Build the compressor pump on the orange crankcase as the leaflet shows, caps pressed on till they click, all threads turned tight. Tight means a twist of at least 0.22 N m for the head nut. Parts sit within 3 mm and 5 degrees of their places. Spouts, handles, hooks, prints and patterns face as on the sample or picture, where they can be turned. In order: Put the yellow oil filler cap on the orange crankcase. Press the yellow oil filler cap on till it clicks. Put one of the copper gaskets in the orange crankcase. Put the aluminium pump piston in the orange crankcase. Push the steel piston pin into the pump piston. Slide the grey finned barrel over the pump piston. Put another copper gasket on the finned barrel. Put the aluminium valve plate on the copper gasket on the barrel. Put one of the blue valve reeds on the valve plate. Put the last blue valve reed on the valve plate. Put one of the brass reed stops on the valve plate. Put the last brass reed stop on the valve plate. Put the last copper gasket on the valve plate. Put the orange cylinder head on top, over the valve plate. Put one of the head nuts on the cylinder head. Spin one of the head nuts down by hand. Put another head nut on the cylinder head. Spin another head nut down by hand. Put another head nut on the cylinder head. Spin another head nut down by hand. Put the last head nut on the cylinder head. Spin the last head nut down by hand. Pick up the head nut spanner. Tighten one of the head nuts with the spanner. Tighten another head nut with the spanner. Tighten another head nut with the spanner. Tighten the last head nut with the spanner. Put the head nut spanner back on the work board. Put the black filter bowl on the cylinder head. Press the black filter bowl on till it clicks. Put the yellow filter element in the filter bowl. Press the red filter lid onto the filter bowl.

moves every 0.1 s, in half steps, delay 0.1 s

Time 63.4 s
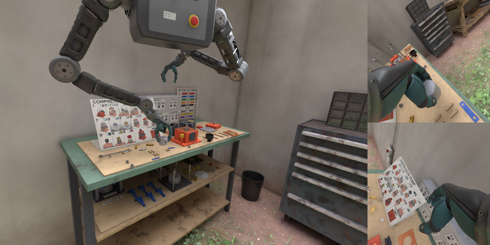C514 R477506564501600500403501523060t515509624i521584626m504585625r488585622e582485535 L477584487499600500414499448040t515481624i524426625m506426625r490458556e383499437

hold
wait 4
L502500502
hold
L500498502
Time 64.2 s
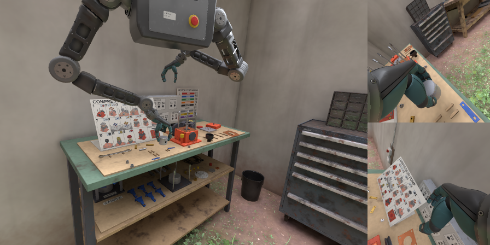C514 R477506564501600500403501523060t515509624i521584626m504585625r488585622e582485535 L477584487499600500414499448040t515481624i524426625m506426625r490458556e383499437

hold
hold
B500500498
B499502491
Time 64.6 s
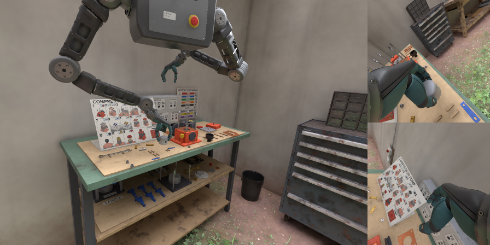C514 R477506564501600500403501523060t515509624i521584626m504585625r488585622e582485535 L477584487499600500414499448040t515481624i524426625m506426625r490458556e383499437

B499505481
L500500498 B498508471
B497511461
B495514452
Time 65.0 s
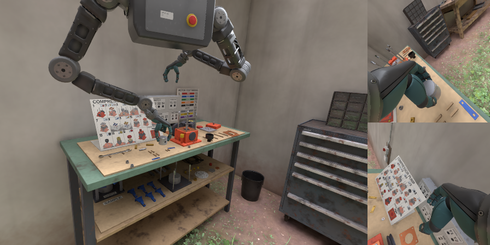C514 R483506562501600500405501530060t515509624i521584626m504585625r488585622e585485525 L477584485499600500411499455040t515481624i524426625m506426625r490458556e379499443

B494517443
Lt503480495r500499500 B493519436
B491520429
B489521424
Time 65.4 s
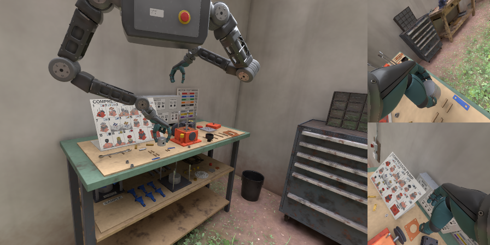C514 R493506556501600500410501544060t515509624i521584626m504585625r488585622e588485508 L475584481499600500405499469040t516481624i524426625m506426625r490457556e374499452

B487522419
B485523416
B483523414
B482522414
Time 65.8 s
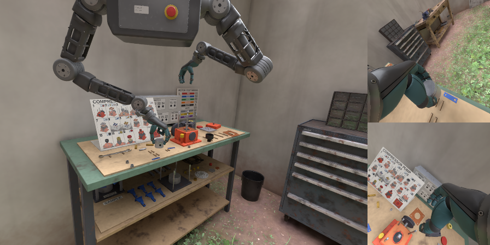C514 R507506542500600500423501563060t515509624i521584626m504585625r488585622e589485474 L473584473499600501400499491040t516481624i524426625m506426625r490457556e367499468

B481520415
Lt500480496 B480518417
B480517420
B481515424
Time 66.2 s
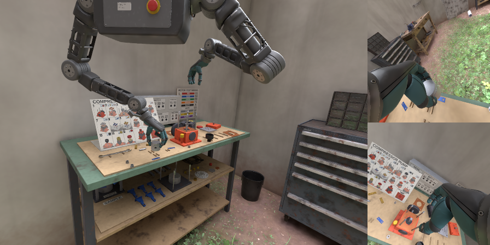C514 R520506523500600500440501580060t515509624i521584626m504585625r488585622e583485437 L470584464499600501401499515040t516481624i524426625m506426625r490457556e366499484

B482512429
B483509436
B485508444
B487506453
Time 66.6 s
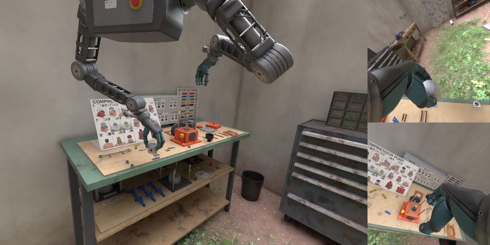C514 R529506502500600499458501591060t515509624i521584626m504585625r488585622e570485401 L468584455499600501407499536040t515481624i524426625m506426625r490457556e371499499

B489504462
B492503471
B495502481
B498501491
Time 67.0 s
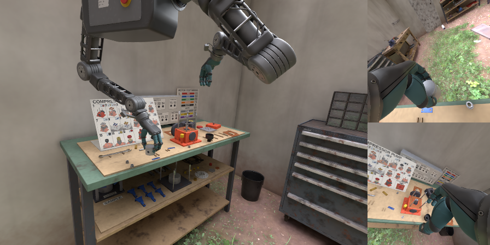C514 R531506493500600499466501594060t515509624i521584626m504585625r488585622e564485390 L466584451499600501410499544040t515481624i524426625m506426625r490457556e374499503

hold
hold
hold
hold
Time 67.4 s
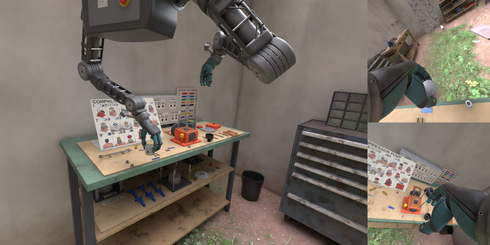C514 R532506492500600499467501594060t515509624i521584626m504585625r488585622e563485388 L467584451499600501411499545040t515481624i524426625m506426625r490457556e374499504

hold
hold
L506492510500498500500
L511482522500494500500
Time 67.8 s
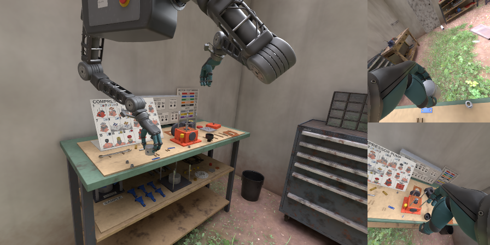C514 R532506492500600499467501594060t515509624i521584626m504585625r488585622e563485388 L467584451499600501410499545040t515481624i524426625m506426625r490457556e374499504

L523466545500486500500
L528454561500480502500
L536446575500478502500
L540444579500476500500
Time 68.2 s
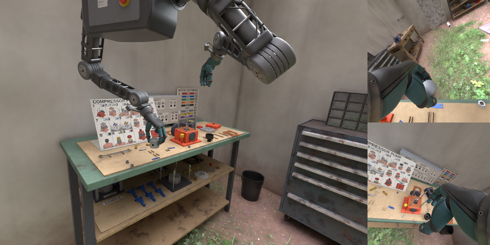C514 R532506492500600499467501594060t515509624i521584626m504585625r488585622e563485388 L472575463499600501406498533040t515481624i524426625m506426625r490457556e373497507

L542444583500474500500
L540446583500472500500
L540446585500472500500
L542448585500472500500
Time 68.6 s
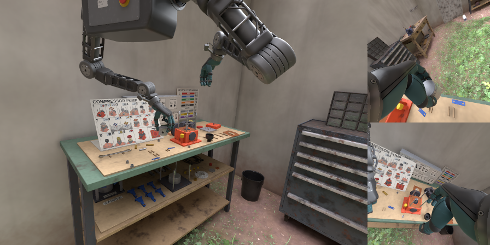C514 R532506492500600499467501594060t515509624i521584626m504585625r488585622e563485388 L481564480499600500401499514040t515481624i524426625m506426625r490457556e373495511

L542448585500472500500e517494522
L542448585500470500500e521494523
L542448585500470500500
L542450585500470500500
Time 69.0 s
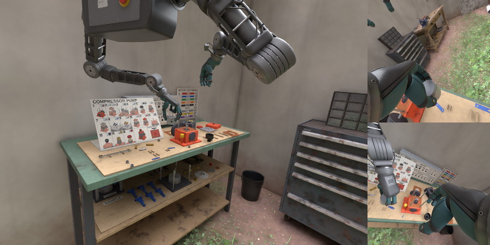C514 R532506492500600499467501594060t515509624i521584626m504585625r488585622e563485388 L488555495499600500400499496040t515481624i524426625m506426625r490457556e376494515

L542450585500472500500
L542450585500472500500
L542450585500472500500
L542454587500470500500t502480495
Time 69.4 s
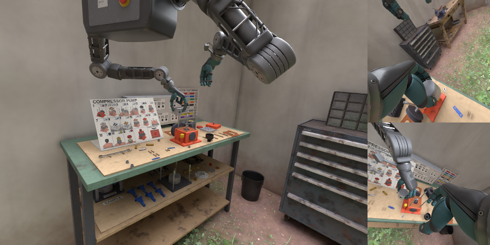C514 R532506492500600499467501594060t515509624i521584626m504585625r488585622e563485388 L496545513499600499403499476040t515481624i524426625m506426625r490457556e382493518

L542466587500470500500
L540482585500470500500e544498515
L540504581500472500500
L536520577502474500500
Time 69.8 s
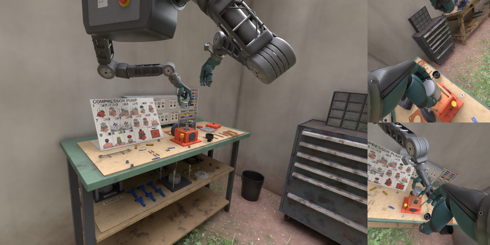C514 R532506492500600499467501594060t515509624i521584626m504585625r488585622e563485388 L506539532499600498411498454040t515481624i524426625m506426625r490457556e393493522

L529526557502480498500
L519520537500488498500
L508510518500494500500
hold
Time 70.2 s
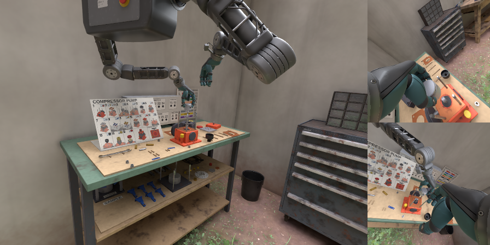C514 R532506492500600499467501594060t515509624i521584626m504585625r488585622e563485388 L510543541500600497416498445040t515481624i524426625m506426625r490457556e398494521

L500500500
hold
L500502498
L500512498506500498500
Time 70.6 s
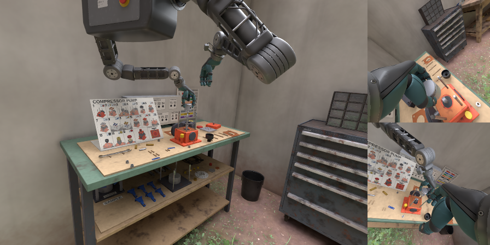C514 R532506492500600499467501594060t515509624i521584626m504585625r488585622e563485388 L510544541500600498417498445040t515481624i524426625m506426625r490457556e399494521

L502524496508502498500
L502538496508502500500
L502546498
L500554498
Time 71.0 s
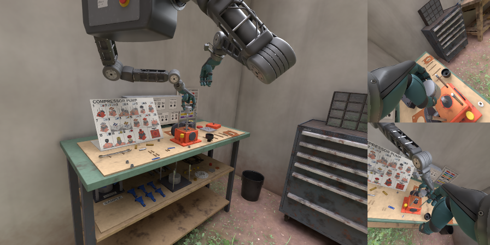C514 R532506492500600499467501594060t515509624i521584626m504585625r488585622e563485388 L510549541500600503416501446040t515481624i524426625m506426625r490457556e399495520

L500554500
L500548502
L500538500
L500528498
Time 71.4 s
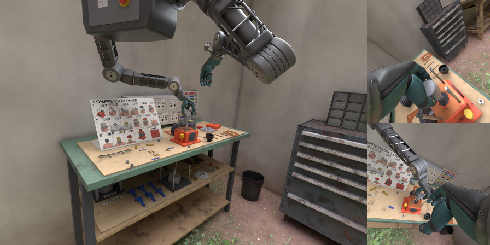C514 R532506492500600499467501594060t515509624i521584626m504585625r488585622e563485388 L510561540500600503416501446040t515481624i524426625m506426625r490457556e400498516

L500516500
L500506502
hold
L500500500
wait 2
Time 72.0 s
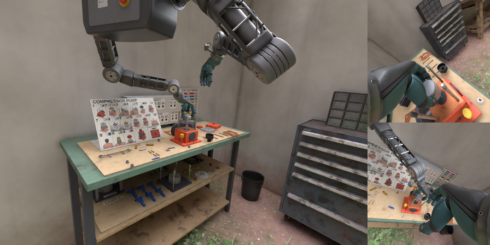C514 R532506492500600499467501594060t515509624i521584626m504585625r488585622e563485388 L510563540500600503416501446040t515481624i524426625m506426625r490457556e401498516

L500500500500498498500
hold
L498504500e498498504
L500506502
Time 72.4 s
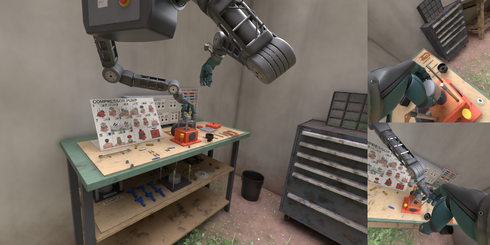C514 R532506492500600499467501594060t515509624i521584626m504585625r488585622e563485388 L510563540501600503417502445040t515481624i524426625m506426625r490457556e400498515

L500508502
L500508500500500498500
L500508500
L498508500
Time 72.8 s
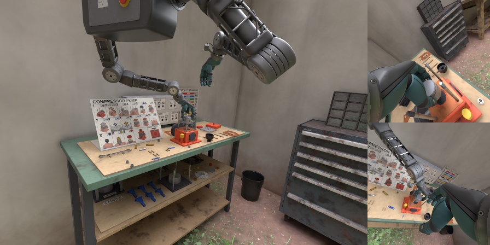C514 R532506492500600499467501594060t515509624i521584626m504585625r488585622e563485388 L510565540501600503417503445040t515481624i524426625m506426625r490457556e400498515

L502510500
L500514500
L500510500
hold
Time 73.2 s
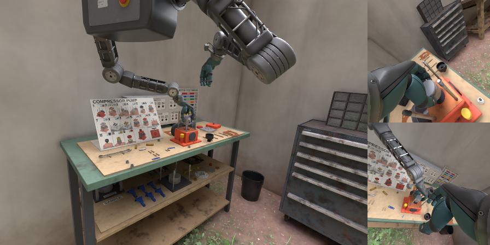C514 R532506492500600499467501594060t515509624i521584626m504585625r488585622e563485388 L510568540501600503417503445040t515481624i524426625m506426625r490457556e401499515

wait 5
L500498502
hold
hold
L500508500
L500518500
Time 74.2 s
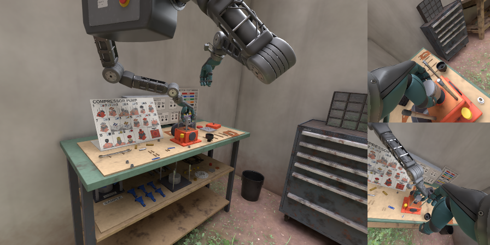C514 R532506492500600499467501594060t515509624i521584626m504585625r488585622e563485388 L510568541501600503416503445040t515481624i524426625m506426625r490457556e401499515

L500522498
L500520500
L500512500
hold
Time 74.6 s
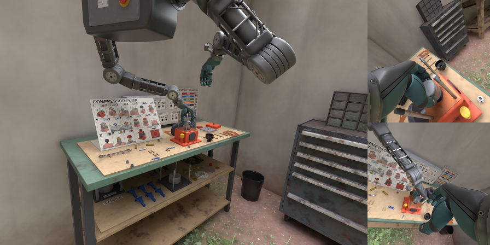C514 R532506492500600499467501594060t515509624i521584626m504585625r488585622e563485388 L510572541501600503416503445040t515481624i524426625m506426625r490457556e402499514

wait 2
Rt500499500i500501500m500499500
Rt500495501i499507501m500488496r500493499
Rt500487500i497514500m501470481r500473489
Rt500482499i495517498m501465463r502457465
